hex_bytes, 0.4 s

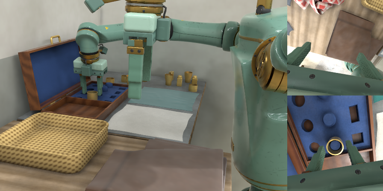R -171 355 1179, 4 98 17, 97 0 -25, 50. L 2 152 574, 0 100 0, 14 0 99, 110. Base. Camera 411, 2 29 96, 100 -5 0

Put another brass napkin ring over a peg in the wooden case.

9BA7D963884A8286A08C0800800800800800800000800800800
